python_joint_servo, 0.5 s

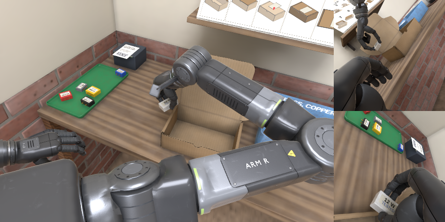R joints 71 103 -48 128 87 -61 10, 391 -411 134, 6 -17 -98, 95 31 0, 27, tips 15 26 124, 23 69 125, 6 67 125, -10 43 56, -22 41 51. L joints 36 14 -42 132 54 -70 -19, 328 -100 62, 18 -49 -85, 0 87 -50, 60, tips 15 -10 125, 21 -84 125, 4 -84 125, -13 -85 121, -28 -87 109. Torso joints 180. Base. Camera -127 -188 614, 68 -29 -68, -36 -93 4
right.servo_j([1.233, 1.802, -0.845, 2.237, 1.515, -1.073, 0.169])
right.gripper.move(0.027)
right.move_thumb(0.015, 0.026, 0.124)
right.move_index(0.023, 0.069, 0.125)
right.move_middle(0.006, 0.067, 0.125)
right.move_ring(-0.010, 0.043, 0.056)
right.move_little(-0.022, 0.041, 0.051)
left.servo_j([0.625, 0.238, -0.728, 2.310, 0.943, -1.219, -0.332])
left.gripper.move(0.060)
left.move_thumb(0.015, -0.010, 0.125)
left.move_index(0.021, -0.084, 0.125)
left.move_middle(0.004, -0.084, 0.125)
left.move_ring(-0.013, -0.085, 0.121)
left.move_little(-0.028, -0.087, 0.109)
torso.move(0.180)
base.move(0.000, 0.000, 0.000)

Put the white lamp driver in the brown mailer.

right.servo_j([1.357, 2.190, -1.097, 2.186, 1.816, -0.912, -0.262])
right.gripper.move(0.013)
right.move_thumb(0.017, 0.043, 0.119)
right.move_index(0.022, 0.060, 0.123)
right.move_middle(0.005, 0.058, 0.121)
right.move_ring(-0.010, 0.044, 0.055)
left.servo_j([0.623, 0.239, -0.729, 2.309, 0.942, -1.217, -0.334])
left.move_index(0.022, -0.085, 0.125)
left.move_middle(0.004, -0.085, 0.125)
